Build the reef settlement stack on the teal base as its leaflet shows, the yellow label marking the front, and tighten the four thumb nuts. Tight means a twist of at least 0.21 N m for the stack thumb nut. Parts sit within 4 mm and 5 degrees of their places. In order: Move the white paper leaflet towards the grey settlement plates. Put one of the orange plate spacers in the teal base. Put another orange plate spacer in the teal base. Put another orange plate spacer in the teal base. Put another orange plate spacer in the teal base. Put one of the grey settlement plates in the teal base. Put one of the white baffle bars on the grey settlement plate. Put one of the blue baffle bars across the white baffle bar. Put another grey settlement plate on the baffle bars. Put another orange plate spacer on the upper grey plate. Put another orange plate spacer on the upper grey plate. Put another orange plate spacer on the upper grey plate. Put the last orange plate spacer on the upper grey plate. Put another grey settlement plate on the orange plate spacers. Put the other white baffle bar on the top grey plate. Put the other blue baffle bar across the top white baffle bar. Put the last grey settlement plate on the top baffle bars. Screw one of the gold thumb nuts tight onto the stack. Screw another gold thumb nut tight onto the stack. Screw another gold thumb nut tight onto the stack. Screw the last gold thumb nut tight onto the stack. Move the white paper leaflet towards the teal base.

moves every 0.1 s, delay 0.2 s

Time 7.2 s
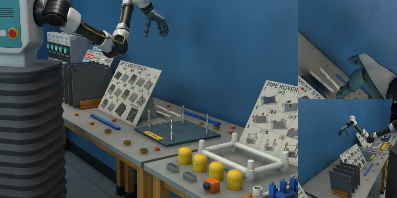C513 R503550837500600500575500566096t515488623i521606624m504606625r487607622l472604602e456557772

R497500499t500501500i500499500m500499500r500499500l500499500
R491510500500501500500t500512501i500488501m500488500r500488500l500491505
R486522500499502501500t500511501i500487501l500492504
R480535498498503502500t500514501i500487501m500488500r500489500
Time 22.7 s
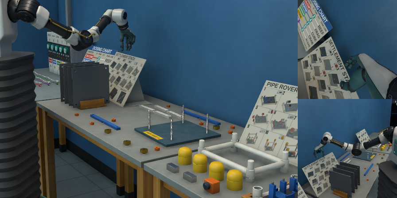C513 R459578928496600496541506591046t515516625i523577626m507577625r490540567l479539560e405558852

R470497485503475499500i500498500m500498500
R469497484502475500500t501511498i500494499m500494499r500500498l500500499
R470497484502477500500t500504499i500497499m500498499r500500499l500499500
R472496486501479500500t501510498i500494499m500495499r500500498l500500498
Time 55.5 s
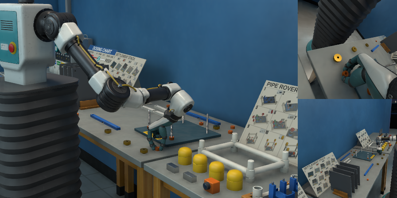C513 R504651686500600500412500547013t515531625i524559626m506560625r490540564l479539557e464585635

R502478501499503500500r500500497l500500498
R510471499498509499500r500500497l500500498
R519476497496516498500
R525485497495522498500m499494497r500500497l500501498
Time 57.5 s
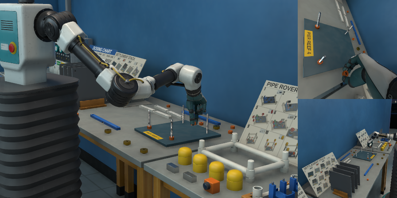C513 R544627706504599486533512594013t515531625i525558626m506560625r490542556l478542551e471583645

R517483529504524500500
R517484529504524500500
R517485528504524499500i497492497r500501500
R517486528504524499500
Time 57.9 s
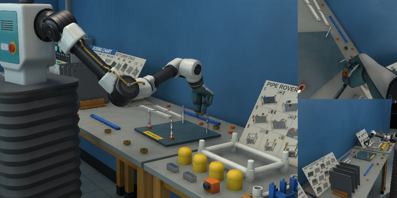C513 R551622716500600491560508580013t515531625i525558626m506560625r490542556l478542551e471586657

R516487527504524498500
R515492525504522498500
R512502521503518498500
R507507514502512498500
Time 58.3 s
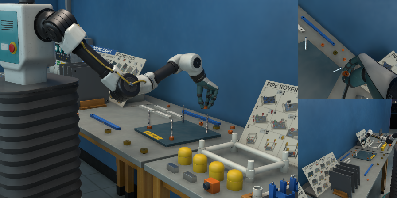C513 R558617728499600497583503556013t515531625i523558626m506560625r490543556l478542551e472586674

R502505507
hold
hold
R498498499
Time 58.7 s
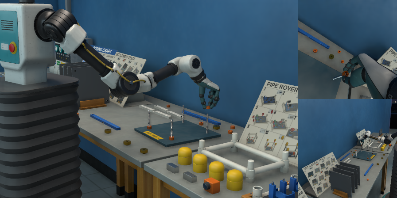C513 R561619733500600500590500543013t515531625i523559626m506560625r490543556l478542551e471586684

R498499500
R498505499
R497512498
R497514498
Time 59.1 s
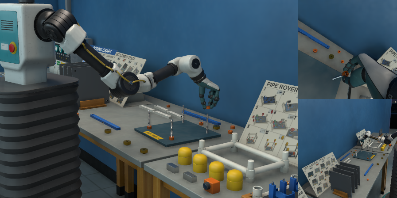C513 R561620733500600500590500544013t515531625i523559626m506560625r490543556l478542551e470586684

R498512499
R499514500
R499520500
R498530500
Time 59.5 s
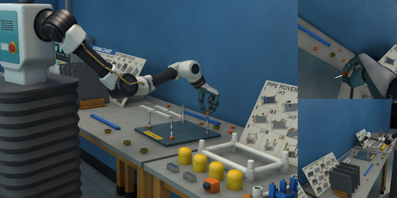C513 R561626733500600500590500544013t515531625i523559626m506560625r490543556l478542551e469587684

R498537499
R498539499
R498533499t500510498i499493498m500496499
R498520500t500503499i500498499m500499499
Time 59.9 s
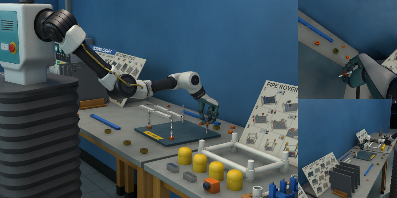C513 R561641733500600500590500544013t515531625i523559626m506560625r490543556l478542551e468588686

R498508500t500499500i500501500m500501500
Rt500497500i499503500m500503500
Rt500495500i500505500m500505500
Rt500491499i500512499m500510500r500499502l501498503
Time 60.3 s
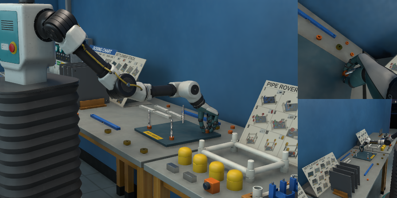C513 R561647733500600500590500544017t515530625i524561626m506562625r490543556l478542551e467588687

Rt500495499i500510499m500507500r500498506l500499503
Ri500505499r500500505l501498505
Rr500499503l500499503
Rr500500502
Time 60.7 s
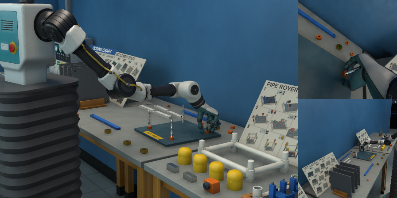C513 R561647733500600500590500544033t515523624i523571625m506570625r490541560l478541554e467588687

R498497499r500500502l500500502
Rr500500502
Rr500500502
R499498500r500500502l500500502
Rr500500502
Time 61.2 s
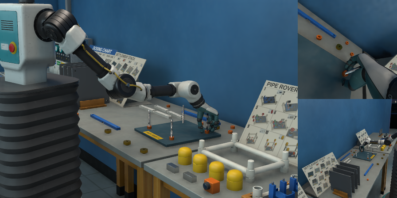C513 R561647733500600500590500544032t515523624i524570625m506570625r490541564l478540558e467588687

Rl501500501
R498490500r500499501
R498476500l501499500
R499459500
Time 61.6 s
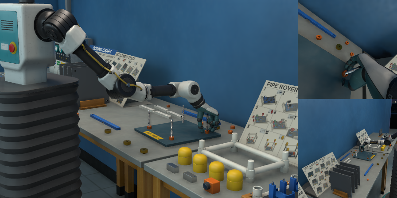C513 R561647733500600500590500544032t515523624i524570625m506570625r490541566l479540559e467588687

R499447500
R499444500
R498451500
R498467500
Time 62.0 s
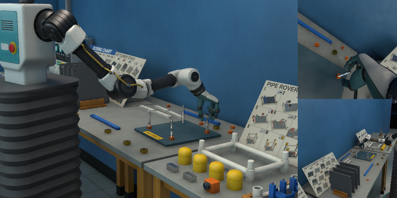C513 R561627733501600500590500544032t515523624i524570625m506570625r490540566l479539559e469588683

R499483500
hold
hold
hold
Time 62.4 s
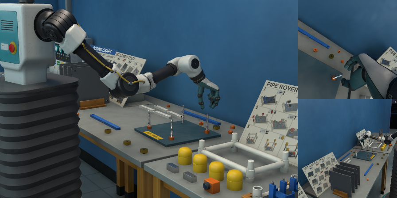C513 R561619733500600500590500544032t515523624i524570625m506570625r490540566l479539559e470586683

B500500501
B499498507
B497494519
B495489533
B493485545
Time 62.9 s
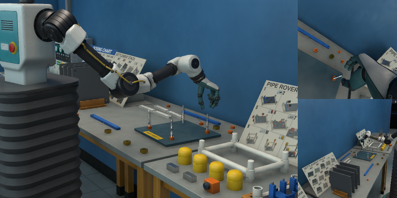C513 R560619735500600500589500545032t515523624i524570625m506570625r490540566l479539559e471586684

B492481556
B491478565
B491476572
B490475575
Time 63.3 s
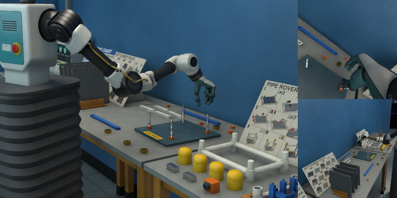C513 R556619754500600500582500557032t515523624i524570625m506570625r490540566l479539559e476586692

B490475576
B490475575
B491477569
B491479563
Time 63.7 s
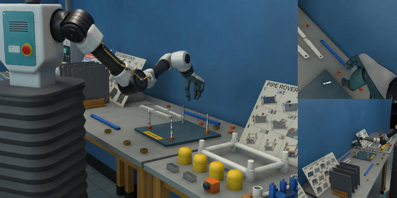C513 R546619779500600500569500572032t515523624i524570625m506570625r490540566l479539559e479586701

B493482554
B494486544
B496490531
B497495516
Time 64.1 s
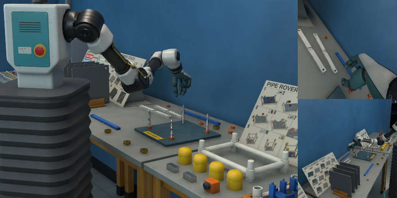C513 R531619802500600500553500585032t515523624i524570625m506570625r490540566l479539559e481586713

hold
hold
hold
hold
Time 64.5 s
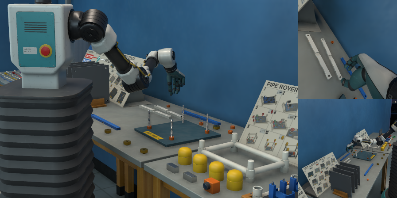C513 R527619807500600500549500587032t515523624i524570625m506570625r490540566l479539559e481586715

hold
hold
hold
hold
